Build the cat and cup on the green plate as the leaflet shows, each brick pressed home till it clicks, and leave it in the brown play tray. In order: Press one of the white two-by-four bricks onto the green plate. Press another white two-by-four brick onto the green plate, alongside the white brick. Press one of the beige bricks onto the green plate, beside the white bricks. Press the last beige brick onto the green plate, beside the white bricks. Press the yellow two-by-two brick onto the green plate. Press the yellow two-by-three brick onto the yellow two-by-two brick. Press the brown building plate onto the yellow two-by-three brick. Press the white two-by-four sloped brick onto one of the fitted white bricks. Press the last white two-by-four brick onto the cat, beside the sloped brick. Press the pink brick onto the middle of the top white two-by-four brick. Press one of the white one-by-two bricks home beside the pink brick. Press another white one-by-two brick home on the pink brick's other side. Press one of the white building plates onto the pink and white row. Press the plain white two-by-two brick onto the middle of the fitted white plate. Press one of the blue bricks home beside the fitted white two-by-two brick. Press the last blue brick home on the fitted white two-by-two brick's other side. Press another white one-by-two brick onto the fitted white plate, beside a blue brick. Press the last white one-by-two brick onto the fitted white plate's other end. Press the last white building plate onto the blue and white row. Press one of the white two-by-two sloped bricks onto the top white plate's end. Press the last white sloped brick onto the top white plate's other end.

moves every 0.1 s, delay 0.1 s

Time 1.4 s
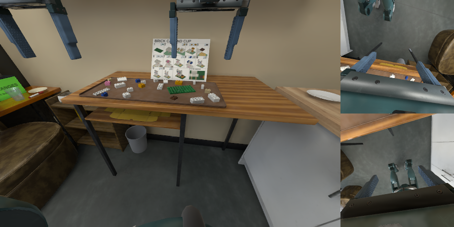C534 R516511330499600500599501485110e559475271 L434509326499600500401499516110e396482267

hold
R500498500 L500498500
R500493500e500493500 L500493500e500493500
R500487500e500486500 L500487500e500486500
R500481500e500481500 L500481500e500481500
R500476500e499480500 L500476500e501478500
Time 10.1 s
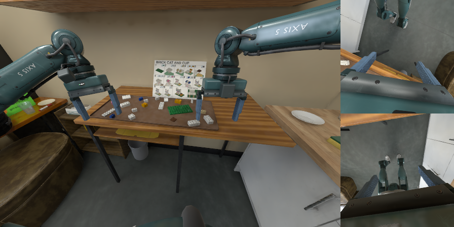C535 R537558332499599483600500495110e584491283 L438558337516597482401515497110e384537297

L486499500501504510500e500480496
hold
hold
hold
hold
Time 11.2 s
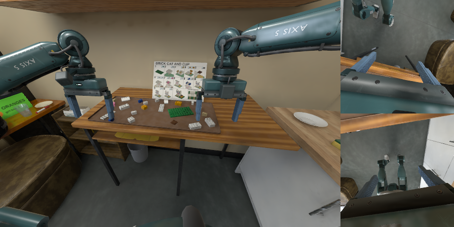C534 R537558332499599484600500495110e584491283 L432558337499599484400500504110e383528296

B550528489
B555531488
B557532487
B559533487
L500500500 B558533488
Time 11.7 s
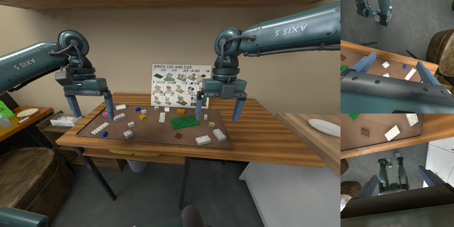C534 R537558332499599484600500495110e584491283 L432558337499599483400500504110e384528295

B556531488
B552529488
B547526489
B539523491
B532519493
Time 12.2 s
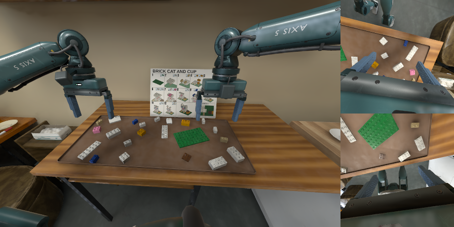C535 R537558332499599483600500495110e584491283 L432558337499599483400500504110e384528295

B524513495
B515508497
hold
R500499498500500500500
hold
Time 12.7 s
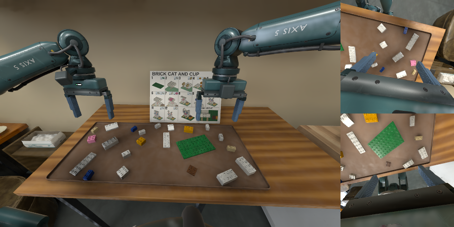C535 R537559332499599483600500495110e584491283 L432558337499599483400500504110e383528295

hold
hold
hold
hold
R507506497501507500465e511504497 L499510503501494500465e497500496
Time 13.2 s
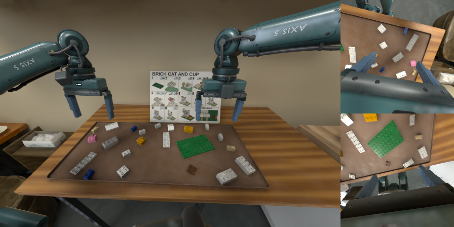C535 R537558332499599483600500495110e584491283 L432558337499599483400500504110e383528295

R515514495502515500500e522507494 L498521507503486500500e494501493
R524525493503523499500e532512491 L497532510504479500500e492507491
R529533491504528499500e538519490 L496540512505475500500e492511492
R531538490504531498500e540523488 L495546513505472501500
R532538490504531498500e537525487 L495545513506472502500
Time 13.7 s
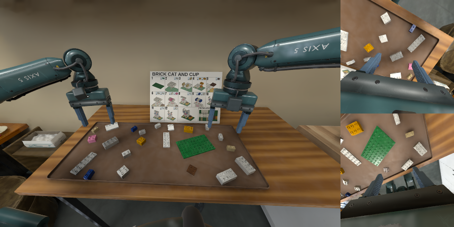C534 R546568329496599488594500465077e597496280 L431571341503599489403500476081e381531292

R532538490504531497500e536530487 L495545514506472502500
R532538490504531497500e534533486 L495543513505473502500
R532537491503531496500e529531485 L496533510504479502500
R532536490503530496500e524528485 L497524507503485502500
R525529492502524497500e518523488 L498514505502491501500
